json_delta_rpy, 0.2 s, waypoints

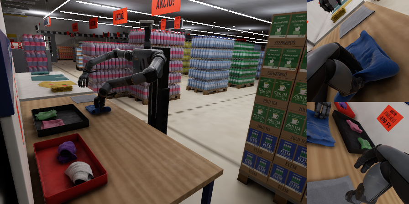R 504 -391 152, 12 12 -99, 70 70 17, 55, tips 17 11 124, 27 82 125, 6 82 125, -16 83 121. L 516 30 49, 0 -10 -99, -6 99 -10, 7, tips 18 -37 122, 25 -60 124, 6 -61 124, -13 -57 121. Base. Camera 1034 1366 537, -59 -75 -29, -79 61 4

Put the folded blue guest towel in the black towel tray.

{"right": {"position": {"x": 0.0, "y": -0.2, "z": -0.1}, "thumb": {"thumb_x": 0.1, "thumb_y": 0.5, "thumb_z": 0.0}, "index": {"index_x": -0.1, "index_y": 0.2, "index_z": 0.0}, "middle": {"middle_x": 0.0, "middle_y": 0.2, "middle_z": 0.0}, "ring": {"ring_x": 0.2, "ring_y": -0.3, "ring_z": 0.0}}, "left": {"position": {"x": 1.3, "y": -5.7, "z": 17.9}, "rotation": {"roll": -2.2, "pitch": -0.1, "yaw": 0.0}, "grip": 0.00, "thumb": {"thumb_x": 0.2, "thumb_y": -9.0, "thumb_z": -3.0}, "index": {"index_x": -0.9, "index_y": 7.2, "index_z": -2.1}, "middle": {"middle_x": 0.0, "middle_y": 2.4, "middle_z": -0.9}, "ring": {"ring_x": -0.2, "ring_y": -0.1, "ring_z": 0.3}}, "base": {"forward": -0.1, "left": 0.0, "turn_left": 0.0}}
